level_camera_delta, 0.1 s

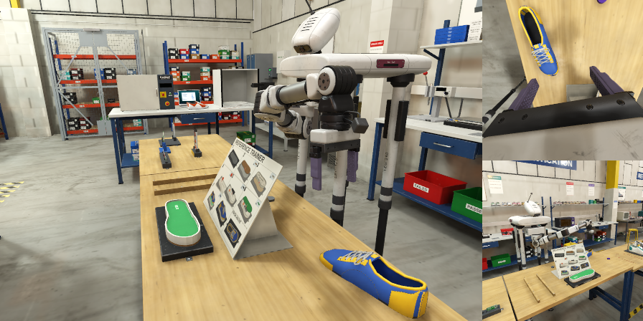R 214 242 654, 3 100 -9, -87 -1 -49, 100. Base. Camera 513, 0 28 96, 100 1 0

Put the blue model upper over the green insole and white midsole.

R542534483504498501500 B500500500
